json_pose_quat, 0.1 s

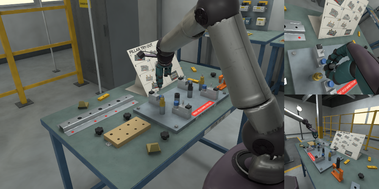R 587 -172 163, 0 0 -100, 72 -70 0, 13, tips 15 32 124, 24 60 125, 6 60 125, -10 43 56, -22 41 51. Base. Camera -62 555 591, 65 -61 -45, -70 -72 -4
{"arm": {"position": [0.587, -0.172, 0.163], "rotation": [0.000, -0.922, -0.388, -0.002], "gripper": 0.013, "thumb": [0.015, 0.032, 0.124], "index": [0.024, 0.060, 0.125], "middle": [0.006, 0.060, 0.125], "ring": [-0.010, 0.043, 0.056], "little": [-0.022, 0.041, 0.051]}, "base": [0.000, 0.000, 0.000]}

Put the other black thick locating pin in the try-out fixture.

{"arm": {"position": [0.577, -0.247, 0.163], "rotation": [-0.001, -0.922, -0.388, -0.002], "gripper": 0.000, "thumb": [0.016, 0.047, 0.119], "index": [0.023, 0.052, 0.123], "middle": [0.006, 0.053, 0.122], "little": [-0.021, 0.040, 0.052]}}
